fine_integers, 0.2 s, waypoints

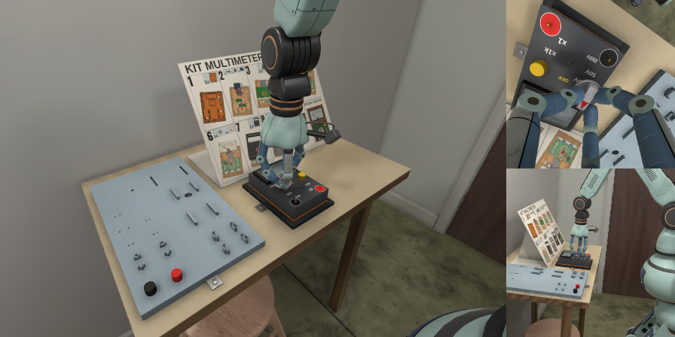R 412 -22 67, 1 0 -100, -13 99 0, 13, tips 0 -16 146, 11 7 146, -13 8 147. Camera 33 255 399, 73 -40 -55, -49 -87 -1
41215,-2210,6674,-1980,31250,57,1346,0,-1618,14552,1052,656,14552,-1349,787,14693

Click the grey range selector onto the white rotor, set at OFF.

40229,-5054,6474,-1979,31301,-26,0,0,-905,14263,555,265,14259,-345,-98,13996
